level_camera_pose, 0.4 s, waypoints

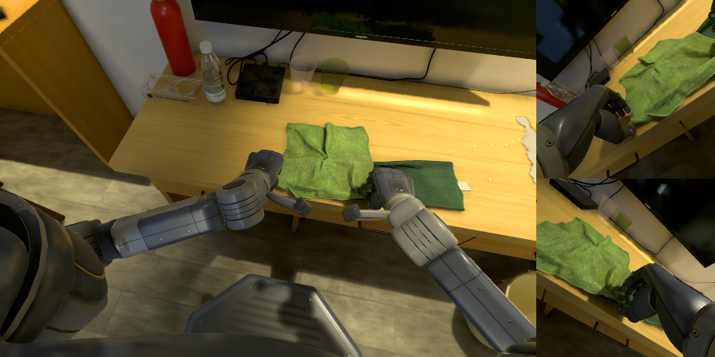R 245 574 292, 3 97 24, 15 -25 96, 23, tips 15 28 124, 21 66 125, 4 66 125, -13 66 122, -28 68 109. L 13 580 337, 7 97 23, -27 24 -93, 24, tips 15 -28 124, 21 -66 125, 4 -66 125, -12 -66 122, -28 -69 109. Camera 1104, 0 86 50, 100 0 0
R561643323503597524515475596023t500500500i500500500m500500500r500500500l500500500 L503645334507597523473524407024t500500500i500500500m500500500r500500500l500500500

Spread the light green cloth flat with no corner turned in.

R562643315501599510515489598024i500501500r500501500l500501500 L499645327503599510472510404024t500501500
